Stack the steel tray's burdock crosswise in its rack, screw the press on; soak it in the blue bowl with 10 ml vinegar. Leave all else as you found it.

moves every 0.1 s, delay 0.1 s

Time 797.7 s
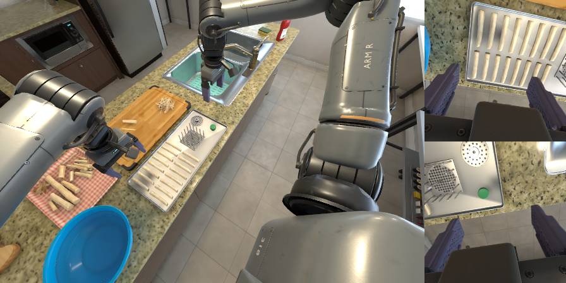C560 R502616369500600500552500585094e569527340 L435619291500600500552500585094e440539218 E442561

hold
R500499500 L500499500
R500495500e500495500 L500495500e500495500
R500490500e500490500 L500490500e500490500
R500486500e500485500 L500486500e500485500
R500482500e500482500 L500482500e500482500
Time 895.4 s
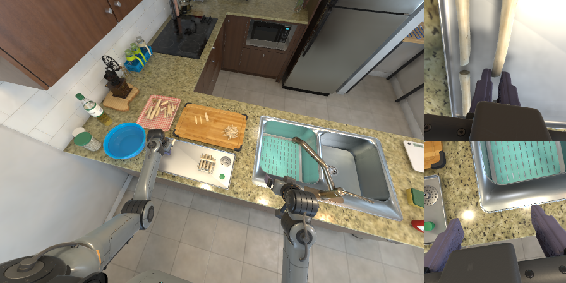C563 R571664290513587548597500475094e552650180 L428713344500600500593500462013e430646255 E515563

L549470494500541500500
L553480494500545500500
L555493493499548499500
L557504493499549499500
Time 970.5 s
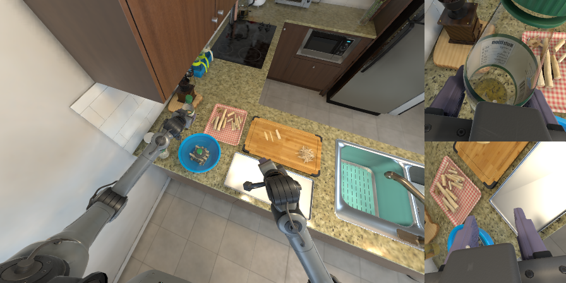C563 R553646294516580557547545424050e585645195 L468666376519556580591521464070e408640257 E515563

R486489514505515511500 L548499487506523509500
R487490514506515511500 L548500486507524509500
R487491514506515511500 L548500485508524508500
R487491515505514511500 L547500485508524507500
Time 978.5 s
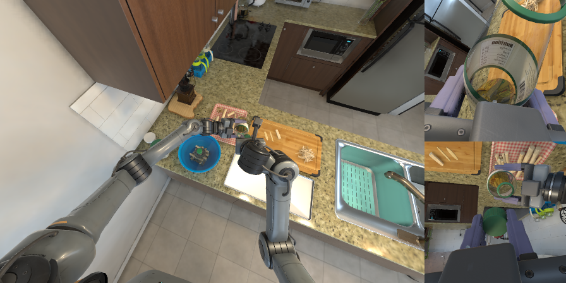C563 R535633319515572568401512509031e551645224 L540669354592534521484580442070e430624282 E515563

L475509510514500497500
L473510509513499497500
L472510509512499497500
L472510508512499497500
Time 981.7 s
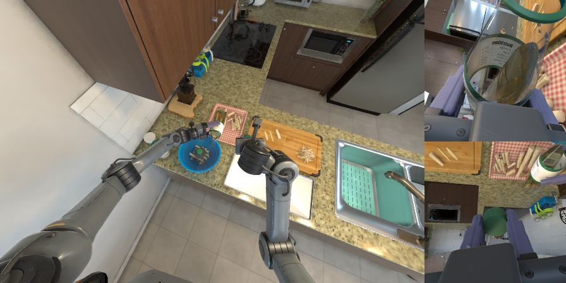C563 R535633319515572568401512509031e550645224 L509680363594507533497599488070e421628278 E515563

hold
hold
hold
hold
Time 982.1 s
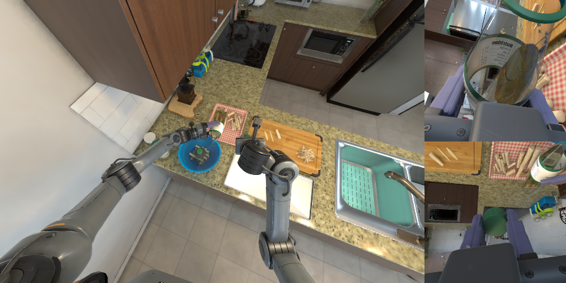C563 R535633319515572568401512509031e550645224 L509680363594507533497599488070e421628278 E515563

hold
hold
L501497500503500499500
L502495500505500499500
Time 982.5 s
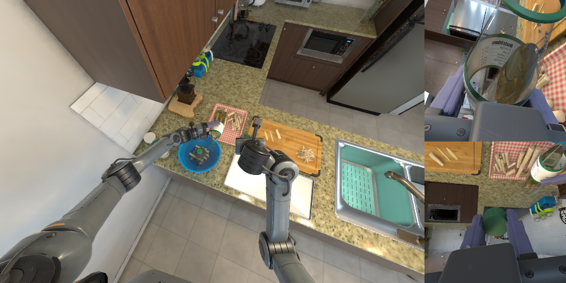C563 R535633319515572568401512509031e550645224 L509680363594507533497599489070e421628277 E515563

L502495500504500499500
L501495501503500499500
L500495501503500499500
L500495501503500499500
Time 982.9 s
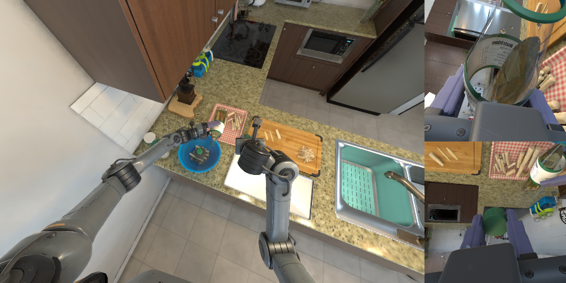C563 R535633319515572568401512509031e550645224 L510678363594504534498600493070e421629277 E515563

L500496500503500499500
L500496500503500499500
L500496500503500499500
L500496501503500499500
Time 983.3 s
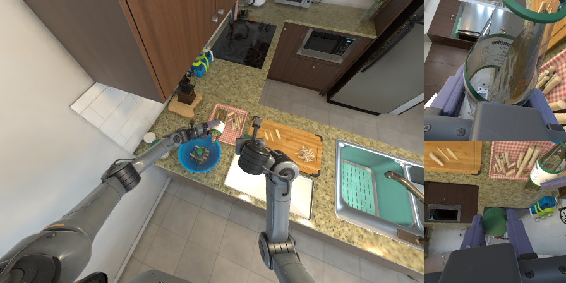C563 R535633319515572568401512509031e550645224 L510677363594502534499600497070e420629277 E515563

hold
hold
L500499500
hold
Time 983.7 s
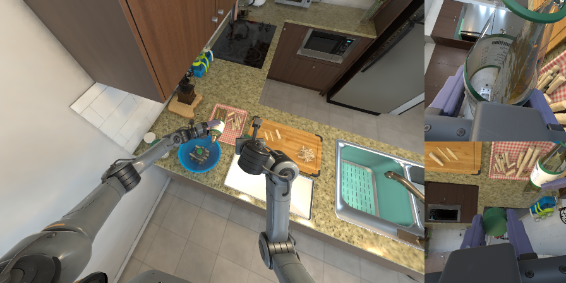C563 R535633319515572568401512509031e550645224 L510676363594501534500600500070e420629277 E515563

hold
hold
hold
hold
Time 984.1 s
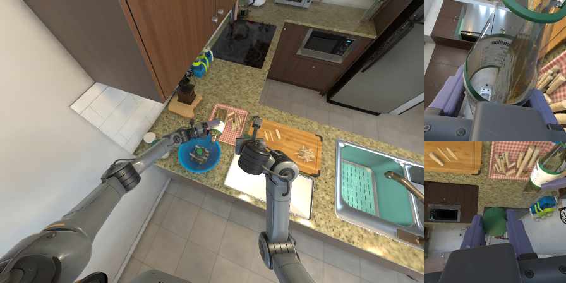C563 R535633319515572568401512509031e550645224 L510676363594501534500600500070e420629277 E515563

hold
hold
hold
hold
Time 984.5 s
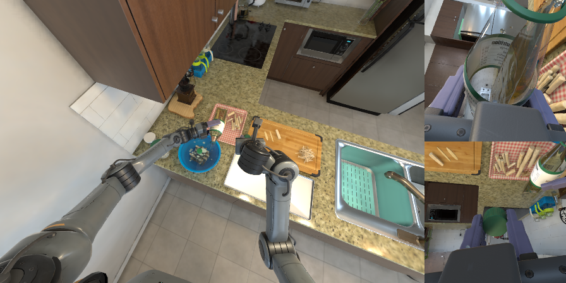C563 R535633319515572568401512509031e550645224 L510676363594501534500600500070e420629277 E515563

hold
hold
hold
hold
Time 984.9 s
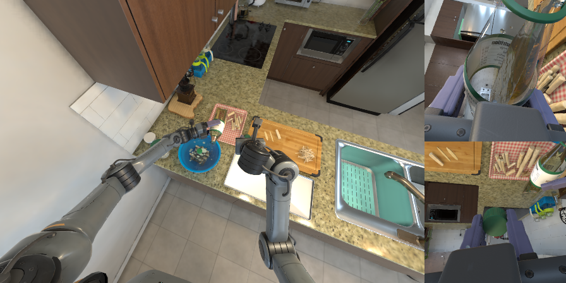C563 R535633319515572568401512509031e550645224 L510676363594501534500600500070e420629277 E515563

hold
hold
hold
hold
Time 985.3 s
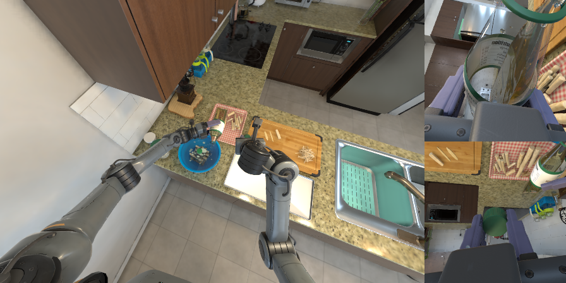C563 R535633319515572568401512509031e550645224 L510676363594501534500600500070e420629277 E515563

hold
L500501500499500500500
L500505500496500501500
L500509500493500502500
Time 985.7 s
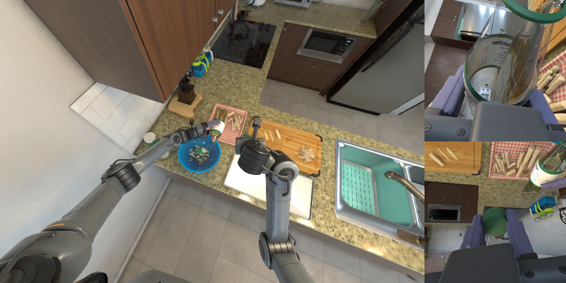C563 R535633319515572568401512509031e550645224 L510676363594501534499600499070e420629277 E515563

L500512499490500502500
L502513498488500503500
L506510497487500503500
L515501496487500503500
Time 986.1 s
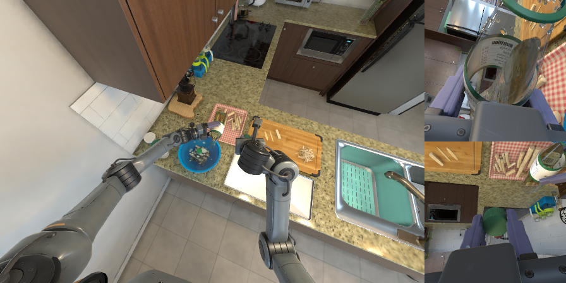C563 R535633319515572568401512509031e550645224 L510682362594510533495598483070e421628278 E515563

L524493495488500503500
L532484493488500503500
L538479491488501503500
L540477491488501503500
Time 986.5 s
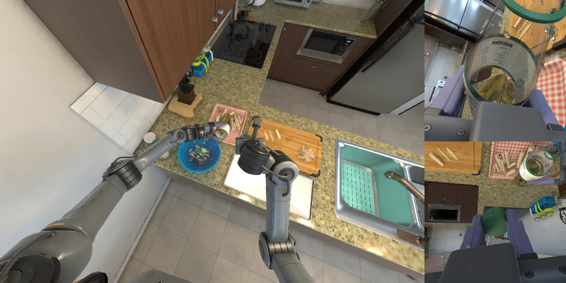C563 R535633319515572568401512509031e550645224 L520680359593522530490592462070e422627279 E515563

L538476492489501502500
L533478491490501502500
L528483491491500502500
L522487492492500501500
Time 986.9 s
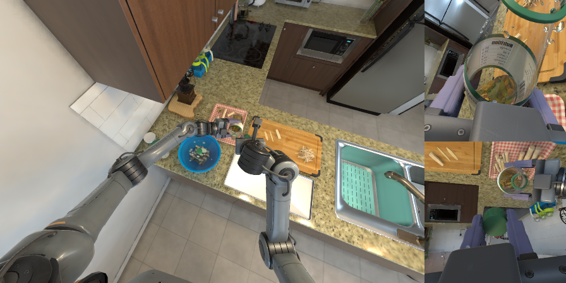C563 R535633319515572568401512509031e551645224 L536670355592532523485582446070e428625282 E515563

L517491493493500501500
L511494495494500501500
L507497496495501501500
L503499496497500501500
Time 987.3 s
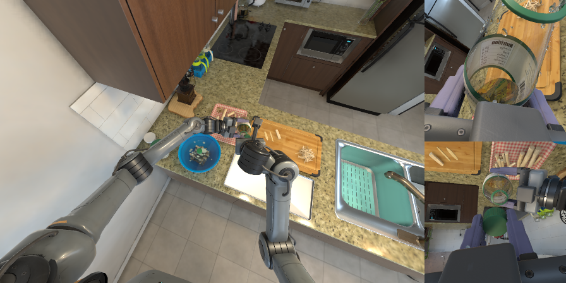C563 R535633319515572568401512509031e551645224 L544666352591537519483574436070e433623284 E515563

L503499497498500500500
L501500497498500500500
L500499499499500500500
L500500500
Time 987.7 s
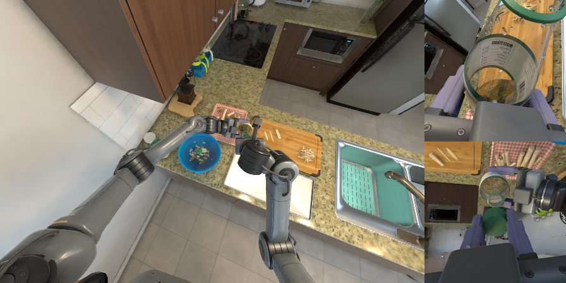C563 R535633319515572568401512509031e550645224 L546667350590540516482570431070e434622284 E515563

L500500500500500500500
hold
hold
hold
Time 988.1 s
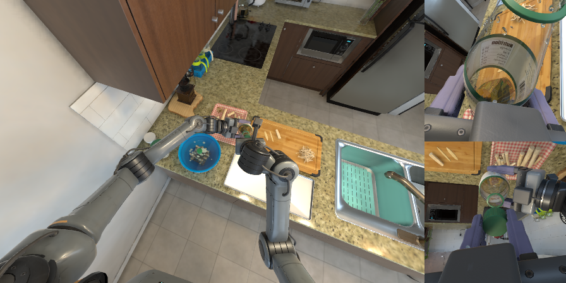C563 R535633319515572568401512509031e550645224 L546667350590540516481570431070e434622284 E515563

hold
hold
hold
hold
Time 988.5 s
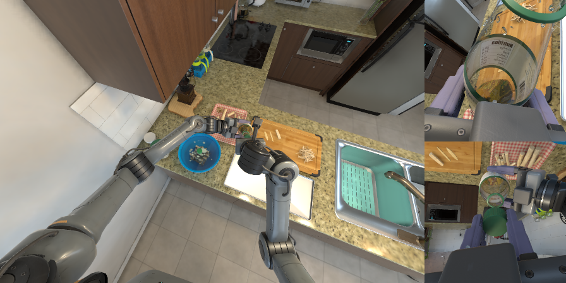C563 R535633319515572568401512509031e550645224 L546667350590540516481570431070e434622284 E515563

hold
hold
hold
hold
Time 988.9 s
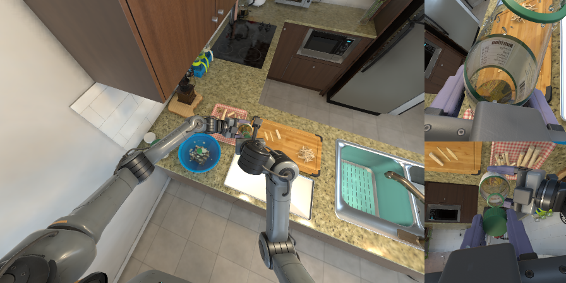C563 R535633319515572568401512509031e550645224 L546667350590540516481570431070e434622284 E515563

hold
hold
hold
hold
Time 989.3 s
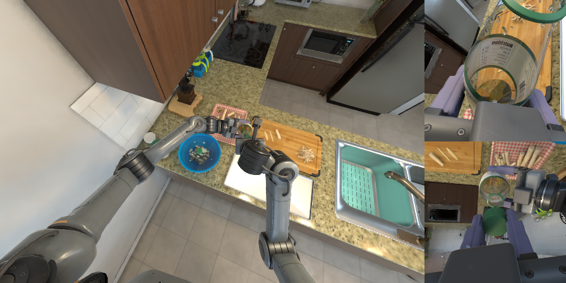C563 R535633319515572568401512509031e550645224 L546667350590540516481570431070e434622284 E515563

hold
hold
hold
hold
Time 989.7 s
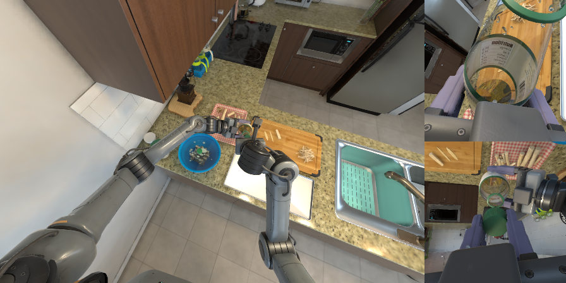C563 R535633319515572568401512509031e550645224 L546667350590540516481570431070e434622284 E515563

hold
hold
hold
hold
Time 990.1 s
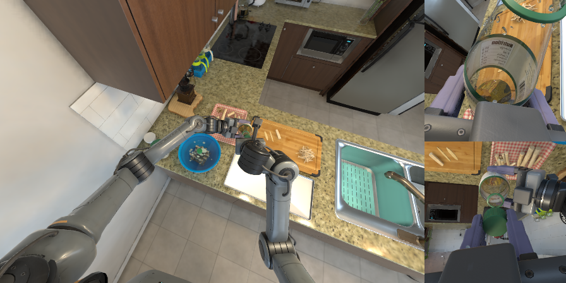C563 R535633319515572568401512509031e550645224 L546667350590540516481570431070e434622284 E515563

hold
hold
hold
hold
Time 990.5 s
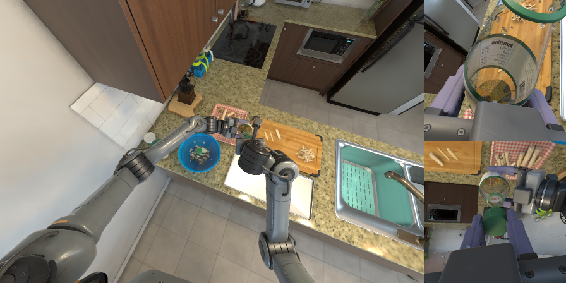C563 R535633319515572568401512509031e550645224 L546667350590540516481570431070e434622284 E515563

hold
hold
hold
hold
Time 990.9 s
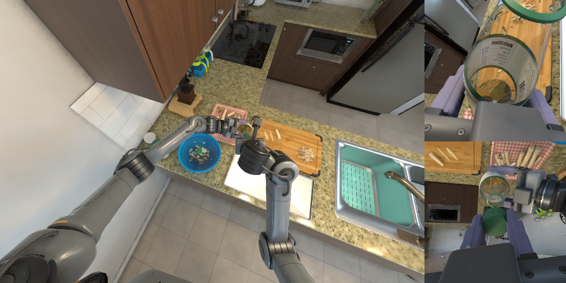C563 R535633319515572568401512509031e550645224 L546667350590540516481570431070e434622284 E515563

hold
hold
hold
hold
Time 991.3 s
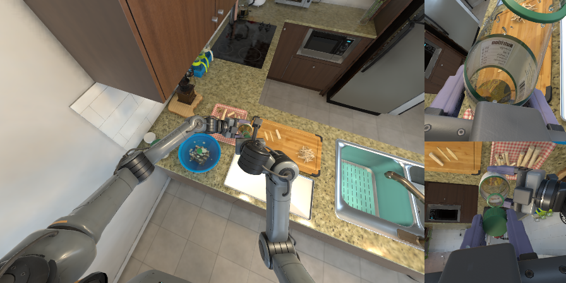C563 R535633319515572568401512509031e550645224 L546667350590540516481570431070e434622284 E515563

hold
hold
hold
hold
